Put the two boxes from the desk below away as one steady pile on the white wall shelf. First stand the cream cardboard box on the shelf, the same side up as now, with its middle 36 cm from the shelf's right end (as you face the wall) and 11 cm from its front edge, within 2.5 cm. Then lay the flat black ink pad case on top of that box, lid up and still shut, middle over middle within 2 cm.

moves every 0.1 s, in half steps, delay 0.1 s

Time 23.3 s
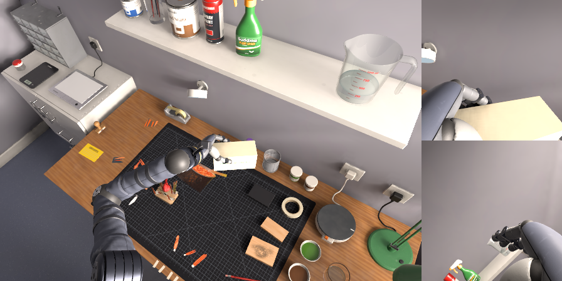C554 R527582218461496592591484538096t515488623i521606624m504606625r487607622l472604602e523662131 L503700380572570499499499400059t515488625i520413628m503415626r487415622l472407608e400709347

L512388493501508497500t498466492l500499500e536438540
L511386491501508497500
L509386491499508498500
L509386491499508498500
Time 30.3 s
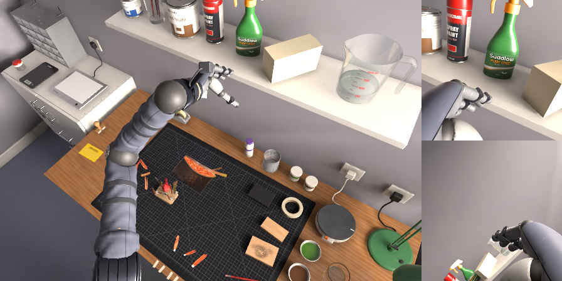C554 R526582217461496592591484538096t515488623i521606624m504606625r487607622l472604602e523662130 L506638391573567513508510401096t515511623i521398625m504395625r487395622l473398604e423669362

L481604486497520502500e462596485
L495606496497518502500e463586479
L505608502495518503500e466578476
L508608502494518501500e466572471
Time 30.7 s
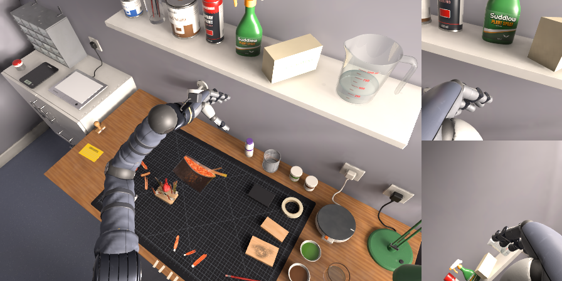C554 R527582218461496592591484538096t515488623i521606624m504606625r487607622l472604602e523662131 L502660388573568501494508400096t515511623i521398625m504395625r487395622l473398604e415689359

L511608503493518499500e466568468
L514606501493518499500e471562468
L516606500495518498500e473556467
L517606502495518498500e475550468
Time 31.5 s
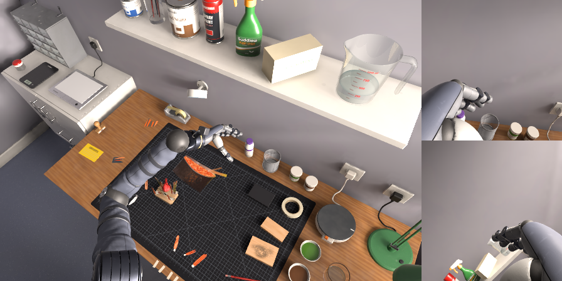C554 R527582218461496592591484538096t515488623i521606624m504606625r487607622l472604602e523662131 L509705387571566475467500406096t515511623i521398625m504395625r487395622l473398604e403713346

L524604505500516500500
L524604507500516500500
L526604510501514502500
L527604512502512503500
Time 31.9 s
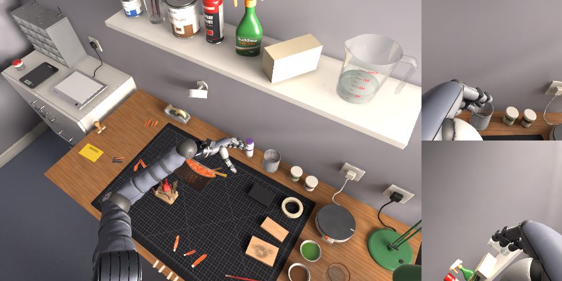C554 R527582218461496592591484538096t515488623i521606624m504606625r487607622l472604602e523662130 L514728388566567466455499411096t515511623i521398625m504395625r487395622l473398604e404719343

L528602514504510503500
L531600515504508503500e533514502
L533600514504506503500
L535600513505506504500
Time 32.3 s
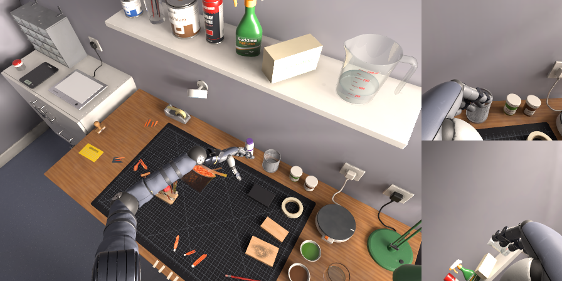C554 R526582218461496592591484538096t515488623i521606624m504606625r487607622l472604602e523662130 L520750391562569462449500414096t515511623i521398625m504395625r487395622l473398604e410722343

L536600507505506504500
L536596503504504503500
L531590499502504503500
L526580497502506503500
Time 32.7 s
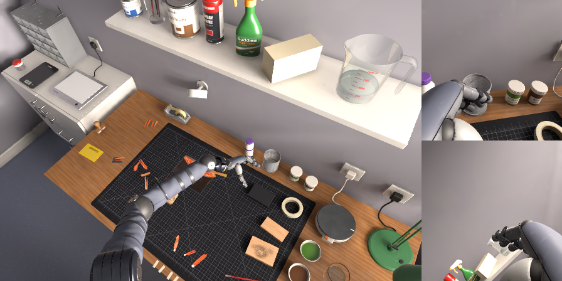C554 R527582218461496592591484538096t515488623i521606624m504606625r487607622l472604602e523662130 L528771392559571461445500416096t515511623i521398625m504395625r487395622l473398604e422728341

L519564497501506502500
L513550495501504502500
L505530497
hold
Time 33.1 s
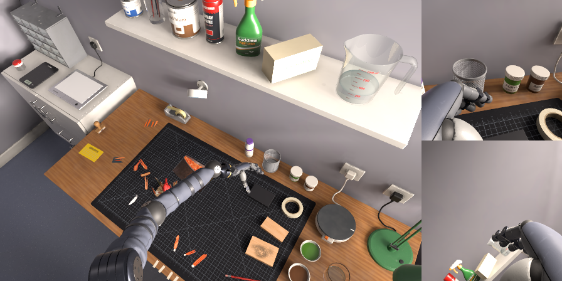C554 R527582218461496592591484538096t515488623i521606624m504606625r487607622l472604602e523662130 L532784391556572459442500419096t515511623i521398625m504395625r487395622l473398604e432732338

hold
hold
L500498500
hold
Lm500501500
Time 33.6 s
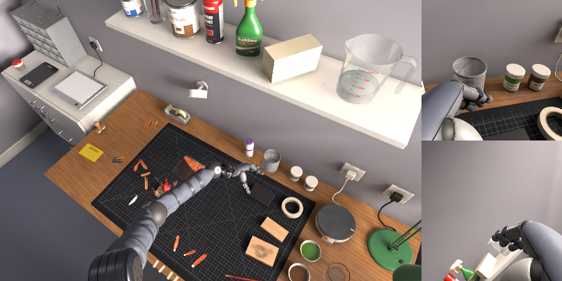C554 R527582218461496592591484538096t515488623i521606624m504606625r487607622l472604602e523662130 L531784391556572460442500419096t515511623i521398625m504395625r487395622l473398604e433733338

Li499498499m499515500r500509501l499500500
Lt501501500i497497499m500540487r500535496l501520506
Li495496498m501554464r502561470l505550497
Lt500501500m502541453r502551450l507559469
Lm502519465r502525452l504538450
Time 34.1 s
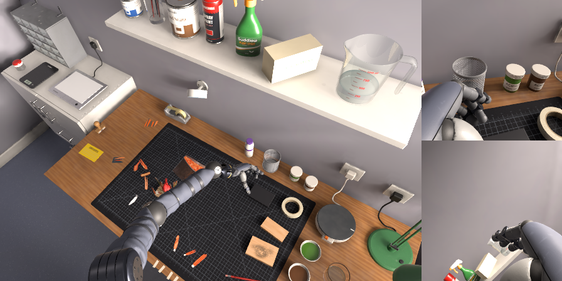C554 R527582218461496592591484538096t515488623i521606624m504606625r487607622l472604602e523662130 L531784391556572460442500419079t515512623i518397625m505438610r487435615l474423612e433733338

Lr501504474l501510461
Lm500501495l500499485
Lm500500498l500499496
R500504500 L500504500r500500499l501500498
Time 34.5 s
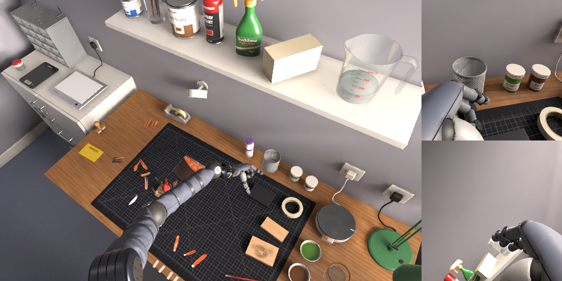C554 R527582218461496592591484538096t515488623i521606624m504606625r487607622l472604602e523662130 L531784391556572460442500419070t515512623i515397625m506457575r490460567l478462562e433733338

R500518500e500518500 L500518500e500518500
R500536500e500536500 L500536500l500500499e500536500
R502546499e500546500 L500548500e500546500
R502546499e500546500 L500546500e502544499
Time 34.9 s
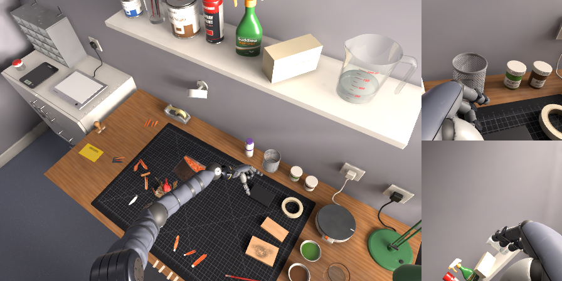C554 R526586218461496592591484538096t515488623i521606624m504606625r487607622l472604602e523666130 L531788391556572460442500419070t515512623i515397625m506456574r490460567l479461560e433737338

R500540500e500540500 L500538500e498540501
R497524499e501526502 L500522500e497528502
Le497512502
hold
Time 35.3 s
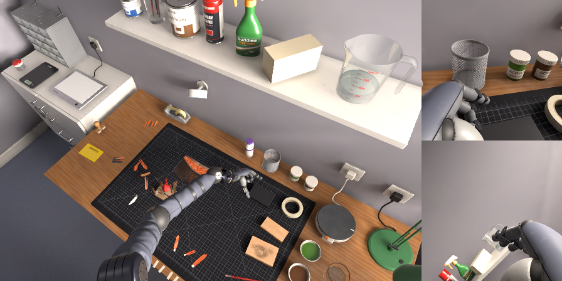C554 R527594218461495592591484538096t515488623i521606624m504606625r487607622l472604602e523674130 L531796391556572460442500419070t515512623i515397625m506456574r490460567l478461560e433745338

hold
hold
hold
L507520496t500496501i499502500
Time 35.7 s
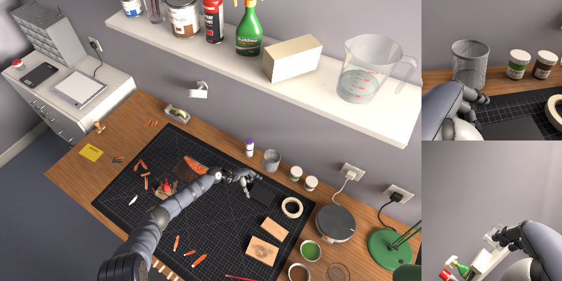C554 R526594218461496592591484538096t515488623i521606624m504606625r487607622l472604602e523674131 L531796391556572460442500419070t515512623i515397625m506456574r490460567l478461560e433745338

R500500500 L511540491
L511548491i500499500
L509546495t500498500i500497499
L505538497
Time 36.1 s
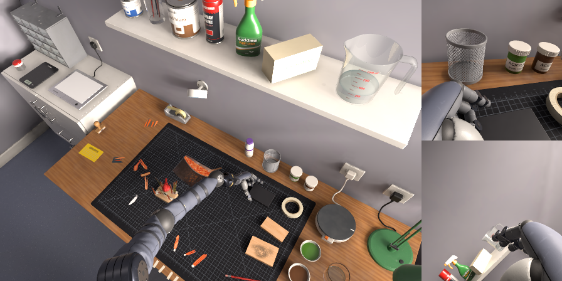C554 R527594218461496592591484538096t515488623i521606624m504606625r487607622l472604602e523674131 L533804390556572460442500419064t515508624i515401626m506456574r490460567l478461560e438747336

L503528496
L500514500
L500504500i500497499
hold
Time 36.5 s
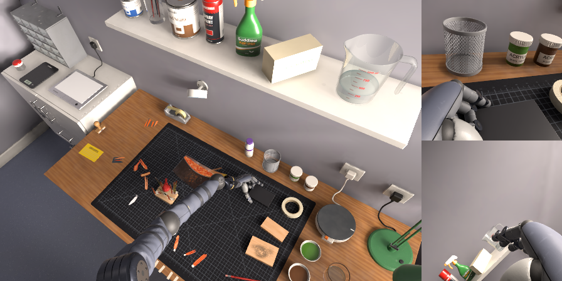C554 R526594218461496592591484538096t515488623i521606624m504606625r487607622l472604602e523674131 L534809389556572460442500419062t515507624i515402626m506456574r490460567l478461560e443748334

hold
Lt500494500i500499499
Lt500493500i500500499
Lt500494500i500499499
Lt500494500
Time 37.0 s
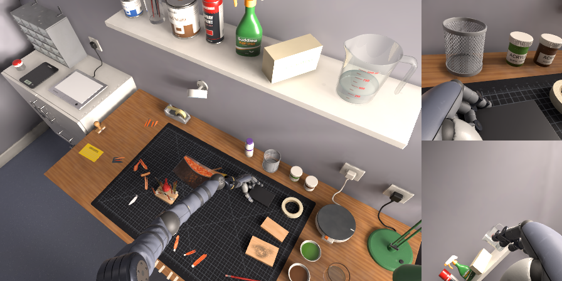C554 R526594218461496592591484538096t515488623i521606624m504606625r487607622l472604602e523674131 L534809389556572460442500419054t515500624i515406627m506456574r490460567l478461560e443748334

Lt500493500i500492498
Lt500494500
Lt500494500
Lt500494500
Lt500495500
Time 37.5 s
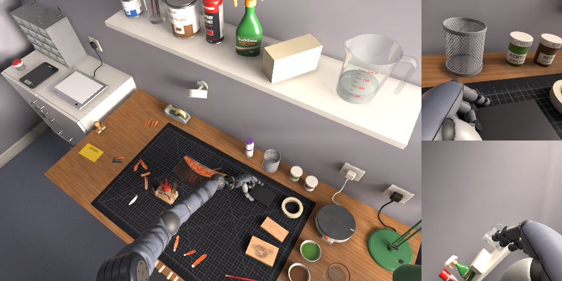C554 R526594218461496592591484538096t515488623i521606624m504606625r487607622l472604602e523674131 L534809389556572460442500419051t515493624i515399625m506456574r490460567l478461560e443748334

Lt500495500
Lt500496500
hold
Lt500496500i500506502r500500499
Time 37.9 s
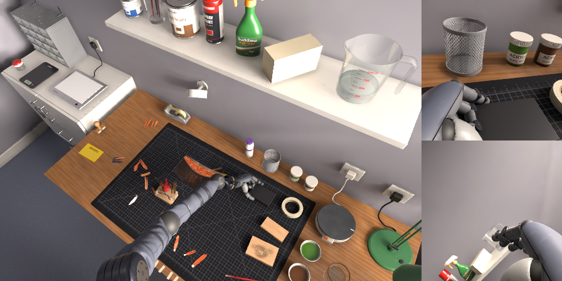C554 R526594218461496592591484538096t515488623i521606624m504606625r487607622l472604602e523674131 L534809389556572460442500419046t515488624i515398625m506456574r490460567l478461560e443748334

Lt501482498i500521504m500500497r500500497l501499498
Lt502469494i501534503
Lt503465491i502536501m500500497r500500497l501499497
Lt503464490m500500497r500500497
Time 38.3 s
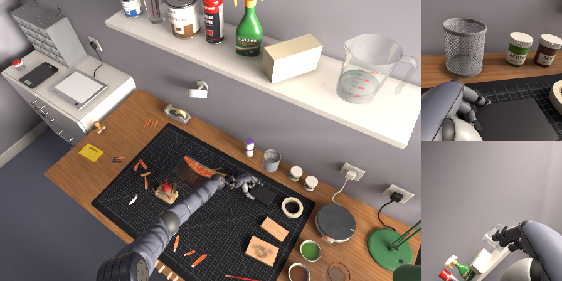C554 R526594218461496592591484538096t515488623i521606624m504606625r487607622l472604602e523674131 L534809389557572460442500419042t515487624i515404627m506456572r490460564l479461558e443748334

Lt503463490m500500497r500500497l501500498
Lm500500497r500500497l500500498
Li501533500m500500497r500500497l500500498
hold
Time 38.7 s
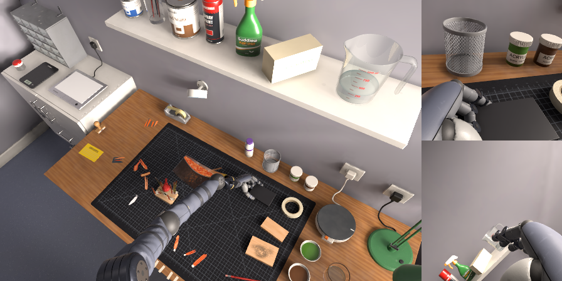C554 R526594218461496592591484538096t515488623i521606624m504606625r487607622l472604602e523674131 L534809389556572460442500419041t516486624i516405627m506456568r490460561l479460555e443748334

Lm500500497r500499497l500499498
R500490500e500490500 L500492500e500490500
R500474500e500474500 L500476500m500500497l500499498e500474500
R500458500e500458500 L500456500e500460500
